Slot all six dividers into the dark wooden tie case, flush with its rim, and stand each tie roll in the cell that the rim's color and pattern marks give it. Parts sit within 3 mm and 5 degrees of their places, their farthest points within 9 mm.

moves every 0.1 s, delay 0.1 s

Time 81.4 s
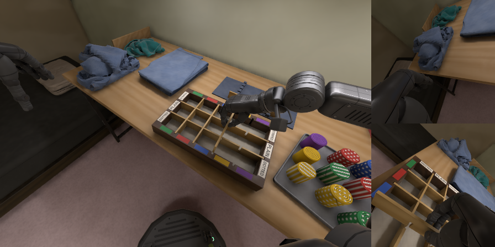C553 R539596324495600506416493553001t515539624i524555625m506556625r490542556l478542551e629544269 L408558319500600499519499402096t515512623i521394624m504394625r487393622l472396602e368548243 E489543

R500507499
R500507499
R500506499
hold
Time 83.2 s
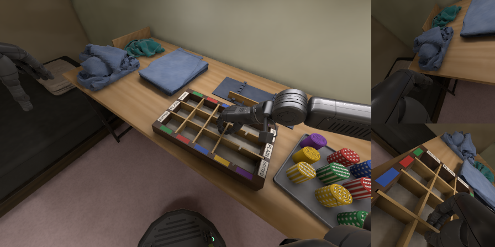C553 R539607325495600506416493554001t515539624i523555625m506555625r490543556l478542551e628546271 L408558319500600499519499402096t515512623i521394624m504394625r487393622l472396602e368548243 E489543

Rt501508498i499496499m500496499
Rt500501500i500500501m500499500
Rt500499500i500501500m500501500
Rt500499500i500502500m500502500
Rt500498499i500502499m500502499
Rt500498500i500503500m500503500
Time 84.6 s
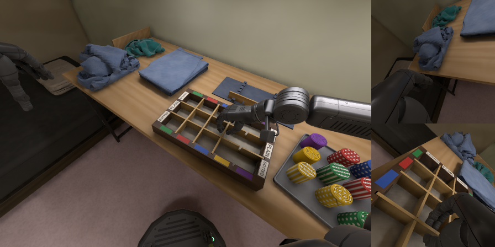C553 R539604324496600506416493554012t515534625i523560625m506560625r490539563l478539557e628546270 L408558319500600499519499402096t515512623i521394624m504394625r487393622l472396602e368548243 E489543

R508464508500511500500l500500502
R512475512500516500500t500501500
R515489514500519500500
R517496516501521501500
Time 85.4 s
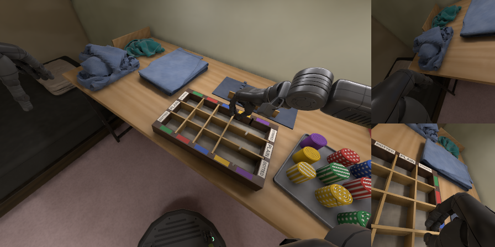C553 R550593335497600507450492586008t515535624i523558625m506558625r490540566l478539560e630545268 L408558319500600499519499402096t515512623i521394624m504394625r487393622l472396602e368548243 E489543

R516499516501521500500e497495506
R516499516501521500500e497495507
R516499516500521500500e496497508
R516498516501520500500e495495509
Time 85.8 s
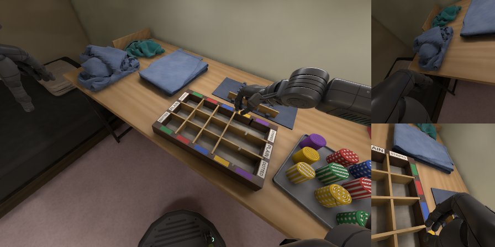C552 R556594342499600508475492597008t515535624i523558625m506558625r490540566l478539560e628544270 L408559320500600499519499402096t515512623i521394624m504394625r487393622l472396602e368549243 E489543

R515498516501520500500e495494509
R516499516501521500500e493493510
R516499516500521500500
R516499516500521500500
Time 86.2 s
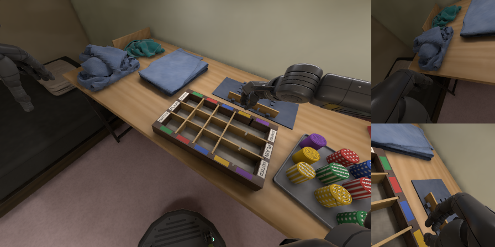C553 R562593348501600509502491600008t515535624i523558625m506558625r490540566l478539560e626541274 L408558319500600499519499402096t515512623i521394624m504394625r487393622l472396602e368548243 E489543

R516498516501521500500
R516499516501521500500
R516499516501521500500
R516501517501521500500
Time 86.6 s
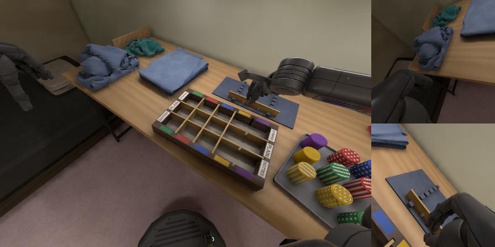C553 R568593355503600509529491595008t515535624i523558625m506558625r490540566l478539560e623539279 L408558319500600500519500402096t515512623i521394624m504394625r487393622l472396602e368548243 E489543

R518503519501521500500e488493515
R521507521501520500500
R521511521500517500500
R518514517500511500500
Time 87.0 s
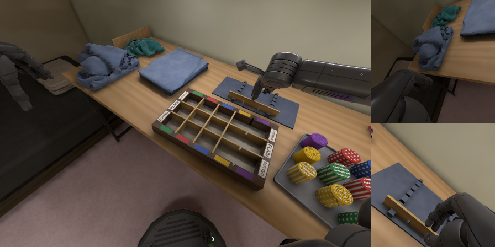C553 R576595362505600508553490584008t515535624i523558625m506558625r490540566l478539560e619537284 L408558319500600499519499402096t515512623i521394624m504394625r487393622l472396602e368548243 E489543

R512511512
R506506505
hold
hold
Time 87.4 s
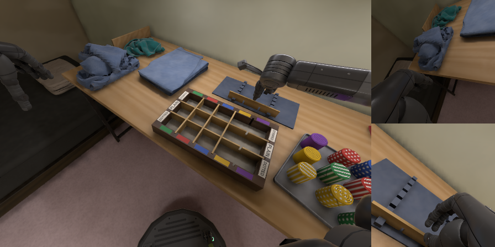C553 R579599366505600508556490582008t515535624i523558625m506558625r490540566l478539560e618538286 L408558319500600499519499402096t515512623i521394624m504394625r487393622l472396602e368548243 E489543

hold
R500503499500501499500
R500509500
R500513500
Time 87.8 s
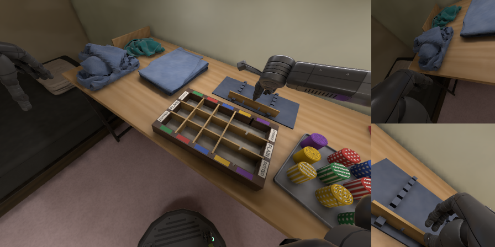C553 R579600366506599508557490582008t515535624i523558625m506558625r490540566l478539560e618539287 L408558319500600500519499402096t515512623i521394624m504394625r487393622l472396602e368548243 E489543

R500514500
R500513499
R500511499
R500507499
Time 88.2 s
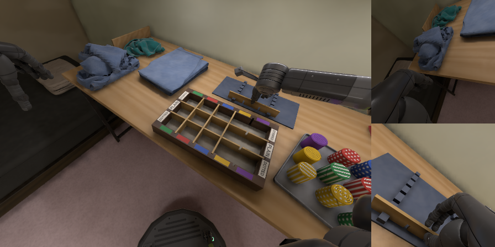C553 R579605366506599508557490582008t515535624i523558625m506558625r490540566l478539560e617540287 L408558319500600499519499402096t515512623i521394624m504394625r487393622l472396602e368548243 E489543

R500503499t500503500i501497500m500497500
R500501499t500505500i501495500m500495500
R500500499t500505500i500495500m500495500
R500500499t500501500m500499500
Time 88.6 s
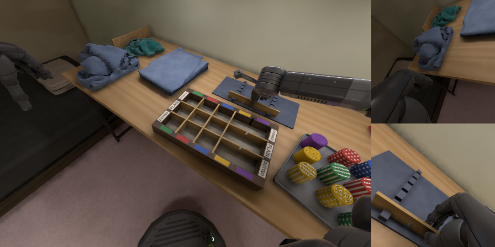C553 R579607366506599508557490582003t515537625i524555626m506555626r490540566l478539560e617541288 L408558319500600499519499402096t515512623i521394624m504394625r487393622l472396602e368548243 E489543

Rt501507497i499497498m500498498l500500499
Rt501514495i498495497m499495497r500500497l501500497
Rt502518493i498493497m499493496
Rt502516494r500500497
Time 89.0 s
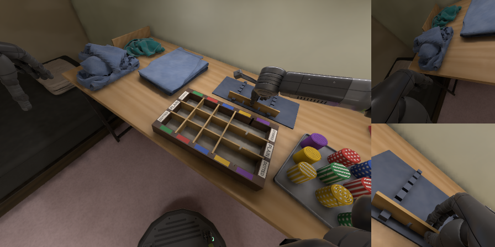C553 R579607366506599508557490582001t515539624i523555625m506555625r490540564l479539558e617541288 L408558319500600499519499402096t515512623i521394624m504394625r487393622l472396602e368548243 E489543

R500494499r500500497l501501497
R500487499i499492497r500500497e501494498
R500475500e502491496
R500463499r500500497l500500498e502487496
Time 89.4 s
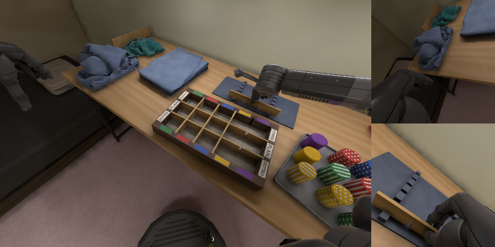C553 R579604366506599508557490582001t515539624i524555626m506555625r491540561l479540555e617540287 L408558319500600499519499402096t515512623i521394624m504394625r487393622l472396602e368548243 E489543

R498455496500497500500e505489491
R496453491500492500500e509490485
R494463485500486500500r499501498l500501498e512496482
R492476481500482500500e514500479
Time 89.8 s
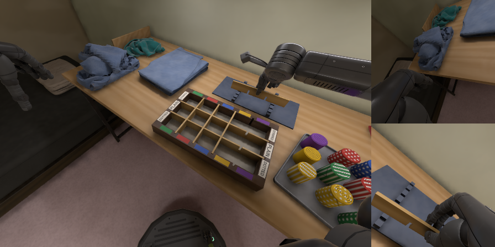C553 R578587363506599509549490586001t515539624i524555625m506555625r490540558l479540553e620536282 L408558319500600499519499402096t515512623i521394624m504394625r487393622l472396602e368548243 E489543

R491489478500480500500
R490496478500479500500
R490499478499479500500r500502499l500501499
R490499478499479500500
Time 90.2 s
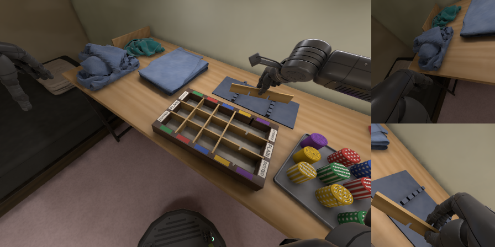C553 R574585355503599510524490596001t515539624i524555625m506555625r490541557l479541552e626539274 L408558319500600499519499402096t515512623i521394624m504394625r487393622l472396602e368548243 E489543

R491500478500480501500
R491499478500480501500
R491500478500479500500
R490500478499479500500
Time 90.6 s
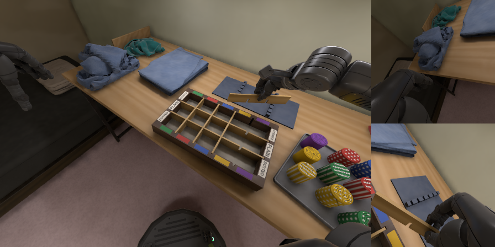C553 R571585348501600510502490599001t515539624i524555625m506555625r490542556l478542551e629543268 L408558319500600499519499402096t515512623i521394624m504394625r487393622l472396602e368548243 E489543

R490500478499479500500
R490499478499479500500
R490499478500479500500
R490500478500479500500
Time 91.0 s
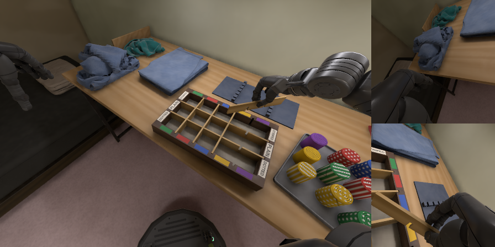C553 R566585339498600509471491595001t515539624i524555625m506555625r490542556l478542551e633548259 L408558319500600499519499402096t515512623i521394624m504394625r487393622l472396602e368548243 E489543

R491500479500480500500
R491500479499480500500
R490500479499479500500
R490500478499479500500
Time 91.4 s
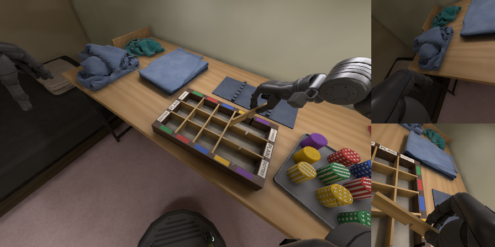C553 R562586332496600507446492584001t515539624i524555625m506555625r490542556l478542551e634551254 L408558319500600499519499402096t515512623i521394624m504394625r487393622l472396602e368548243 E489543

R490499478500479500500
R490500477500479500500
R489503476500479500500
R488508474499480500500
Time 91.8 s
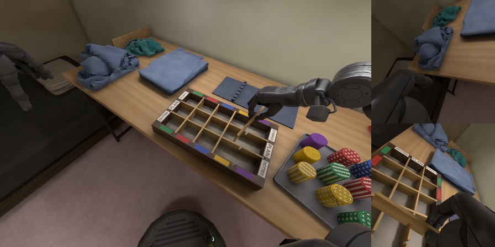C553 R559586323494600506426492566001t515539624i524555625m506555625r490542556l478542551e635553251 L408558319500600499519499402096t515512623i521394624m504394625r487393622l472396602e368548243 E489543

R488512475499483500500
R490515478500489500500e500508492
R493512485500495500500e501507493
R497506492i497491497e500506496
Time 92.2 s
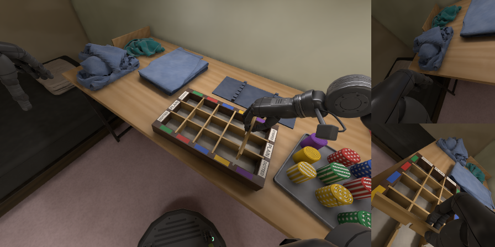C553 R555591315494600505416492553001t515539624i524555625m506555625r490542556l478542551e635554249 L408558319500600499519499402096t515512623i521394624m504394625r487393622l472396602e368548243 E489543

hold
R500500499
hold
hold
hold
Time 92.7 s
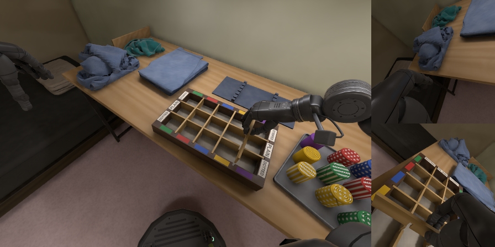C553 R555592315494600505416492553001t515539624i523555626m506555625r490542556l478542551e635556249 L408558319500600499519499402096t515512623i521394624m504394625r487393622l472396602e368548243 E489543

R500499500
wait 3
R500504499499499501500
R500508499498500501500
R501510499498500501500
R500508499
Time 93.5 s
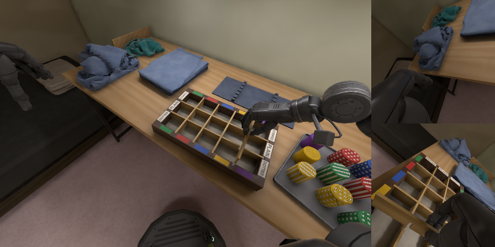C553 R555594315493600503416492553001t515539624i523555626m506555625r490542556l478542551e635556249 L408558319500600500519499402096t515512623i521394624m504394625r487393622l472396602e368548243 E489543

R500507500
R500507499
R500506500
R500506499t501515494m500494497
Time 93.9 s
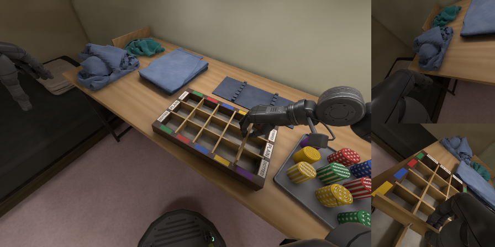C553 R555597315492600503416492553001t515539624i523555626m506555625r490542556l478542551e635556248 L408558319500600500519499402096t515512623i521394624m504394625r487393622l472396602e368548243 E489543

hold
hold
R500500500
hold
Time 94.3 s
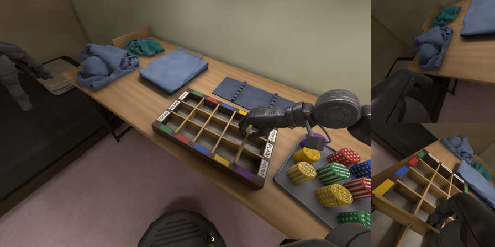C553 R555599315493600503416492553001t514539624i523555626m506555625r490542556l478542551e635556248 L408558319500600500519499402096t515512623i521394624m504394625r487393622l472396602e368548243 E489543

hold
R500503500500500501500
R500506500499500501500
R500509499498500501500
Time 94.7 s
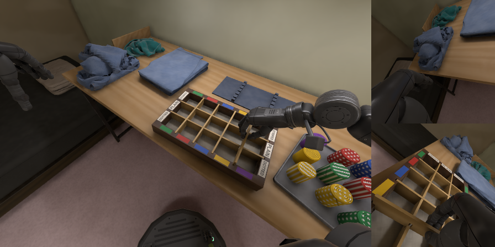C553 R555599315492600503416492553001t514539624i523554626m506555625r490542556l478542551e635556248 L408558319500600500519499402096t515512623i521394624m504394625r487393622l472396602e368548244 E489543

R500509499498500501500
R500511500498500501500
R500514500498500501500
R500515500498500501500
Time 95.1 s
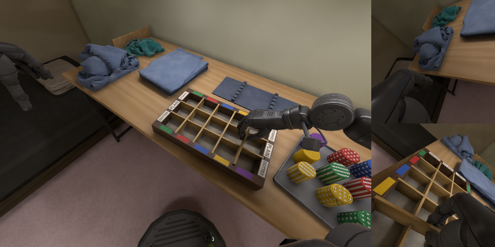C553 R555602315491600501416492553001t514539624i523554626m506555625r490542556l478542551e635556248 L408558319500600500519500402096t515512623i521394624m504394625r487393622l472396602e368548244 E489543

R500514500498500501500
hold
R501506499
hold
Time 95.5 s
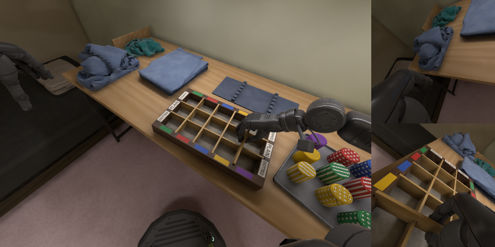C553 R555606315490599499416492554001t514539624i523554626m506555624r490543556l478542551e635556249 L408558319500600500519500402096t515512623i521394624m504394625r487393622l472396602e368548244 E489543

hold
R499506498498499498500
R498506498498499497500
R498506498t502515495m500495498
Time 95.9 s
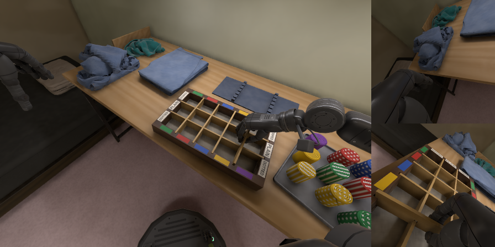C553 R555606315491600498416493553001t514539624i523554626m506555624r490543556l478542551e635555249 L408558319500600500519500402096t515512623i521394624m504394625r487393622l472396602e368548244 E489543

hold
hold
R499509498497500500500
R499514498495500501500
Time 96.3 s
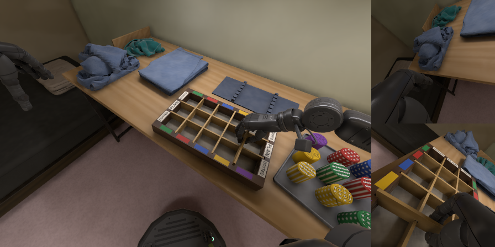C553 R554607314492600497415495553001t514538624i523554626m507554624r490543556l478542551e635555251 L408558319500600500519500402096t515512623i521394624m504394625r487393622l472396602e368548244 E489543

R500516500495500502500
R500513500496500502500
R500509499
R500507499i499493496m499494497r500501500
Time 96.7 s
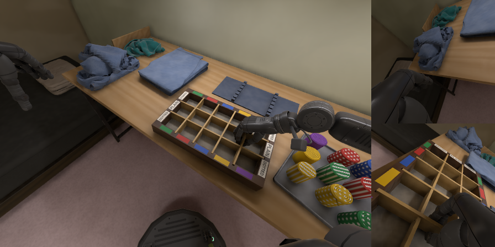C553 R554611315490599492416496553001t514538624i523554626m507554624r490543556l478542551e634554253 L408558319500600500519500402096t515512623i521394624m504394625r487393622l472396602e368548244 E489543

hold
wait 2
R500510499t504523490i498489496m499490495
R500512499t505529486i497486494m499487493
Rt505530486
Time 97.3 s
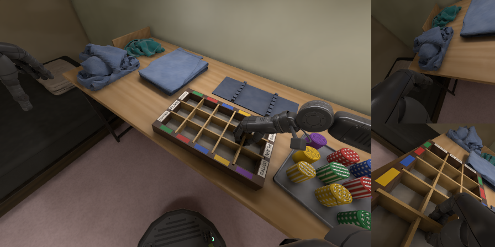C553 R554611315490599492416496553001t514539624i523554625m507554624r490543556l478542551e634554254 L408558319500600500519500402096t515512623i521394624m504394625r487393622l472396602e368548244 E489543

Ri497486494
Rm496488494
hold
hold
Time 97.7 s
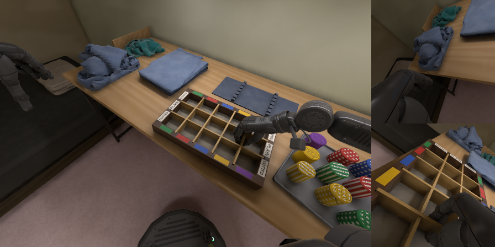C553 R554611315491599492416496553000t515539624i523554625m508554624r490543556l478542551e634554254 L408558319500600500519500402096t515512623i521394624m504394625r487393622l472396602e368549244 E489543

R499515499
R500517499
hold
hold
hold
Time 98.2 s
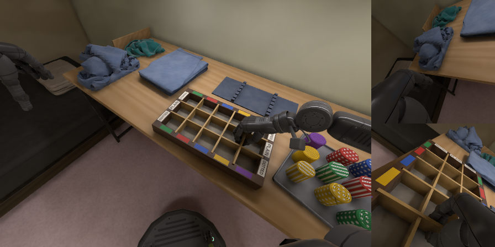C552 R554611316491599493416496553000t514539624i523554625m507554624r490543556l478542551e634554255 L408558320500600500519500402096t515512623i521394624m504394625r487393622l472396602e368549245 E489543

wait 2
R500518499t502516494i499493497m499493497
Rt500499500i500499500m500499500
Ri500501500m500501500
Rt500498500i500502500m500502500
R500517498498499501500t500498500i500503499m500503500
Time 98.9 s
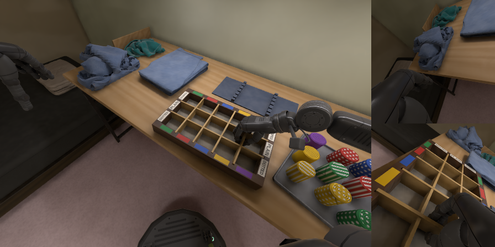C552 R554611316491599493416496553002t514538623i524555625m507555624r490543556l478542551e634553255 L408558320500600500519500402096t515512623i521394624m504394625r487393622l472396602e368549245 E489543

R500517498t500497501i500503500m500504501
Rt500496501m500504501
Rm501505501
R500513498t500496502
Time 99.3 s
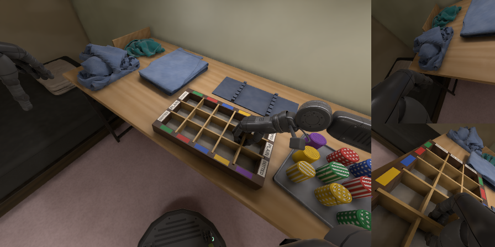C552 R554611315490599492415496553006t514537622i524558625m507557623r490543556l478542551e634553255 L408558320500600500519500402096t515512623i521394624m504394625r487393622l472396602e368549245 E489543

R501507498t500495502i500501500m501505502
R501494499t501494502m499505502r500497511l501497509
R500478499t501500500i500498499m499501501r500497509l501497508
R500469499501500499500t502508498i499495499m499496499r500498505l500499505
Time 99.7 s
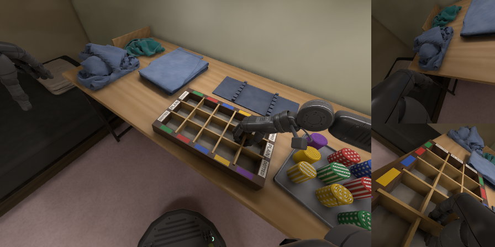C553 R555610314491599491415497553012t515533624i524559625m507561625r490541561l479540555e634553253 L408558319500600500519499402096t515512623i521394624m504394625r487393622l472396602e368548243 E489543

R501472498504500495500t502515496i499493498m499492498r500500497l500501498
R502485497506500492500t501512496m499494498r500500497l501500497
R502496498506500493500t500505499m500498500r500500497l501501498
R502503498t500499500i500498500r500500497l501501498
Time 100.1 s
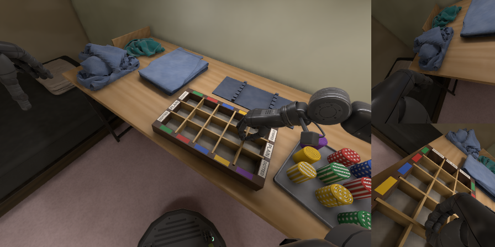C553 R555601314498600497415500553000t516544621i523554624m506555623r490540561l479540555e635553252 L408557319500600500519500402096t515512623i521394624m504394625r487393622l472396602e368548244 E489543

Rt500496502i500500501m500501501r500501498l500501498
Rt500498501i500499500
R501501499500500499500t500501500i500498500m500499500
Rt500504499i499497499m500498499
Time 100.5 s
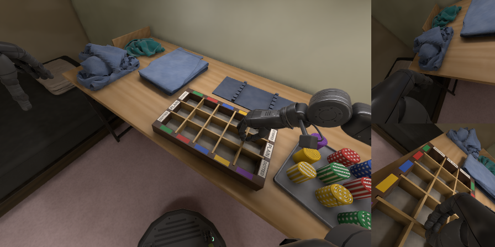C553 R555602314499600498415500553000t516541622i523554625m506556624r490541559l479541553e635554251 L408558319500600500519500402096t515512623i521394624m504394625r487393622l472396602e368548244 E489543

Rt500505499i499496499m500497499
Rt500505499m500496499r499501499
Rt501505498i499495498l500501499
R501503499t500499500i500498500m500498500r500501497l500501498
R501505499t500495501i501500500m500501500r500501498
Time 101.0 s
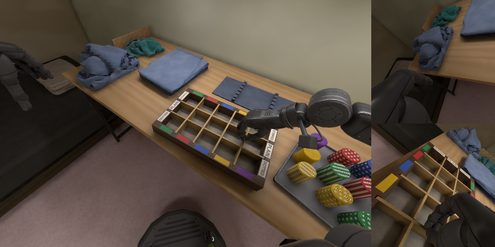C553 R555602314499600499415500553000t516544622i523553624m506555624r490542558l478541553e635554252 L408558319500600500519499402096t515512623i521394624m504394625r487393622l472396602e368548243 E489543

Ri500501500r500500501l500499500
Rt501500500i500499500m500499500l501499502
R500499500500500500500t501508498i499496499m500496499
Rt501512496i499494498m499494497r500501500l501500500
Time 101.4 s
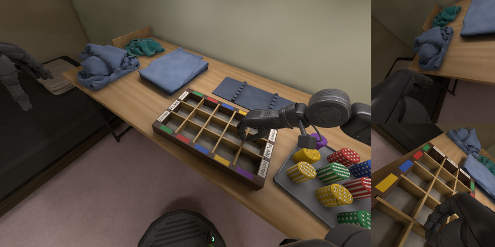C553 R555602314499600499415500553000t516542622i523552624m506555624r490542559l479541553e635553252 L408558319500600500519500402096t515512623i521394624m504394625r487393622l472396602e368548244 E489543

Rt500506498i499496499m499497499r500501499l500501499
R501500499t501505498m500497498
Rt501506497i499496498m500496498r500500499
Rr500500499l500500499
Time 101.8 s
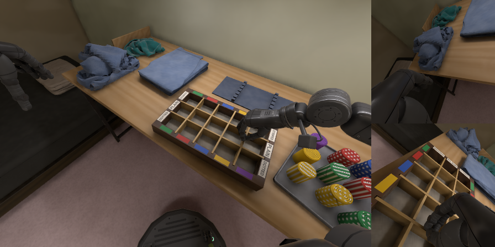C553 R555602314499600499415500553000t515544622i523552625m506554624r490543558l478541552e635553252 L408558319500600500519499402096t515512623i521394624m504394625r487393622l472396602e368548243 E489543

R501497499t501502499i499498499m500498499r500499501l501499501
R502493499501500499500t500495502i500504501m500503501r500500503l501499504
R502490498t500490503i501508501m500505501r500499504l500499505
R501490498t500490503i501507501m500506502r500499503l500499505
Rm500504501r500500502l500500503 L500499499
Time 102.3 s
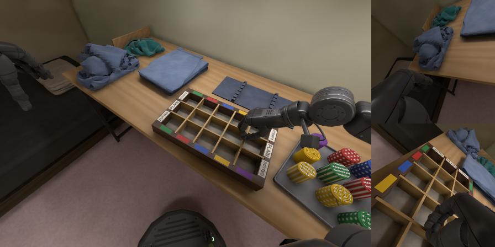C553 R556600314500600500415500553001t515540623i523555625m506556625r490542560l479540555e635554251 L408558319500600500519499402096t515512623i521394624m504394625r487393622l472396602e368548243 E489543

R500497500t500497500r500500502l500500502
Rt500499500r500500502l500500501
Rr500500502
R500499499r500500502
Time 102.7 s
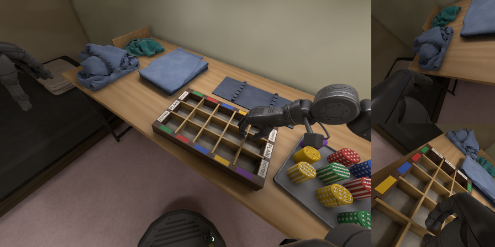C553 R556599314500600500415500553011t515534624i524560626m506560626r490541563l478540559e635554251 L408558319500600499519499402096t515512623i521394624m504394625r487393622l472396602e368548243 E489543

R500494499l501499501
R500486499r500499501
R500471499500501500500t500495500i500505500m500505500r500499501
R500456499500502500500t500490500i500511500m500510500
